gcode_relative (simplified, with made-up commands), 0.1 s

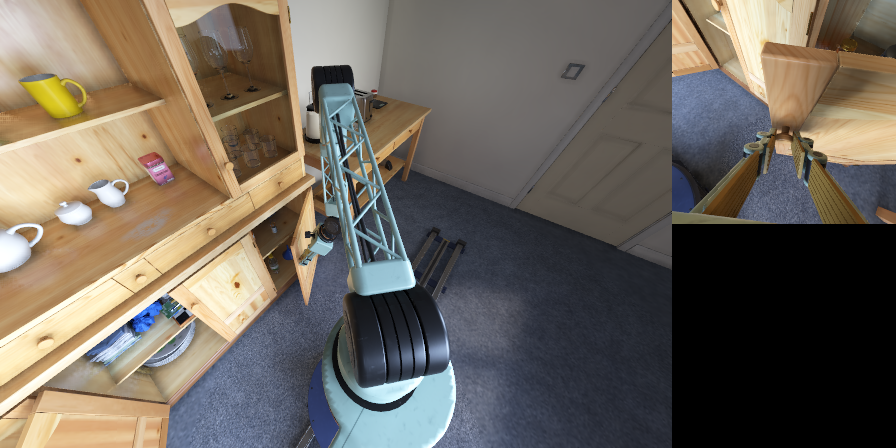R 549 -254 604, 41 29 -86, 54 -84 -2, 30. Camera 28 148 1585, 41 -53 -74, -79 -61 0

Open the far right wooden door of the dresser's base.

G91 G1 X-16.5 Y-14.2 Z0.0 A0.2 B0.5 C3.3 S0.0
